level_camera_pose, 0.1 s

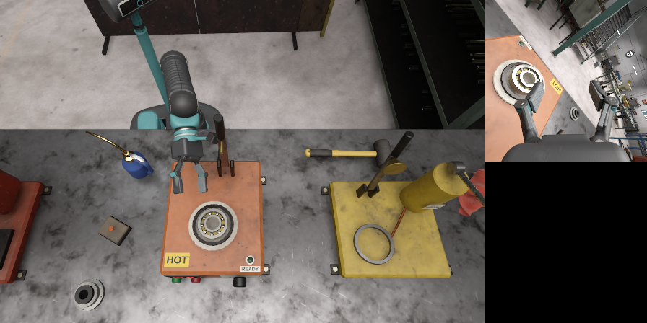R -136 705 246, 12 29 -95, -54 -79 -30, 79. Camera 994, 0 91 42, 100 0 0
R466676311512529405446421470079

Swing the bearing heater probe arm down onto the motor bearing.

R465673314512520403458412477073
